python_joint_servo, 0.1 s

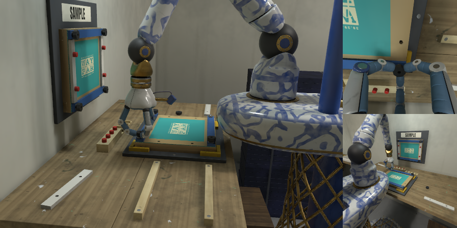R joints -9 38 10 116 -13 27 -35, 453 126 52, 0 0 -100, 43 90 1, 20, tips 0 -19 132, 15 9 132, -14 9 132. Torso joints 573. Base. Camera 262 1056 384, 10 -96 -27, -99 -11 3
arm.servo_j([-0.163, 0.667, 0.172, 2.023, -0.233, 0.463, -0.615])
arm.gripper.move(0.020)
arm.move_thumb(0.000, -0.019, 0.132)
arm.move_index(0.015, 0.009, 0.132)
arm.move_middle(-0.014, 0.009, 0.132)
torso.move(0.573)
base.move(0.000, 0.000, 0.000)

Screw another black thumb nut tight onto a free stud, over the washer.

arm.servo_j([-0.265, 0.661, 0.052, 2.019, -0.073, 0.457, -0.254])
arm.gripper.move(0.006)
arm.move_thumb(0.000, -0.011, 0.128)
arm.move_index(0.004, 0.004, 0.124)
arm.move_middle(-0.005, 0.000, 0.124)
